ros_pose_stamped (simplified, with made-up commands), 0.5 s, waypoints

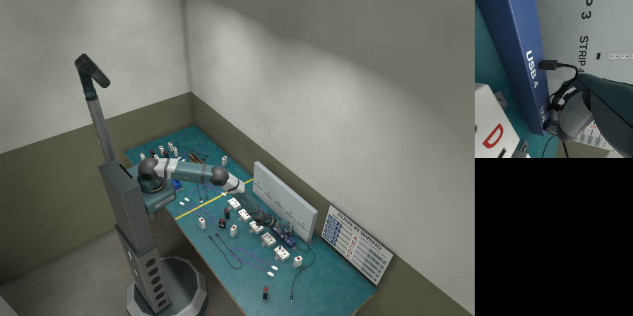R 573 -528 39, 1 -70 -71, 100 -6 7, 5, tips 17 33 105, 21 62 107, 6 44 68. Base. Camera -430 -1198 1617, 51 57 -65, 75 -66 1
pose: {position: {x: 0.5729, y: -0.5284, z: 0.0394}, orientation: {x: 0.681, y: 0.627, z: -0.253, w: 0.282}}
gripper: {position: 0.0046}
thumb: {thumb_x: 0.0171, thumb_y: 0.0334, thumb_z: 0.1050}
index: {index_x: 0.0207, index_y: 0.0616, index_z: 0.1070}
middle: {middle_x: 0.0063, middle_y: 0.0444, middle_z: 0.0675}
base: {forward: 0.0000, left: 0.0000, turn_left: 0.000}

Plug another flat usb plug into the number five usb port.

pose: {position: {x: 0.5721, y: -0.5272, z: 0.0380}, orientation: {x: 0.680, y: 0.628, z: -0.254, w: 0.281}}
gripper: {position: 0.0195}
thumb: {thumb_x: 0.0170, thumb_y: 0.0234, thumb_z: 0.1061}
index: {index_x: 0.0166, index_y: 0.0706, index_z: 0.1072}
middle: {middle_x: 0.0063, middle_y: 0.0436, middle_z: 0.0770}
